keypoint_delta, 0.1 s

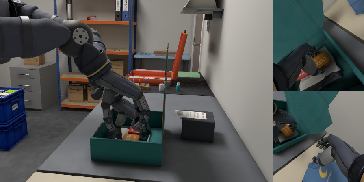R -25 225 578, 0 100 0, 95 0 30, 40, tips 15 19 124, 21 74 126, 4 75 125, -12 75 121, -27 77 109. L -7 356 772, 0 100 0, -99 0 14, 47, tips 14 -14 124, 21 -76 126, 4 -76 125, -13 -75 121, -28 -72 109. Base. Camera 386, 1 24 97, 100 -3 0

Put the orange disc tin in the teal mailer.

R500500500504500501496500499t500500500i500500500m500500500r499499501l500500500 L500505500516500498486499502t502480497i500511498m500507498r500502500l500501500 B500500500
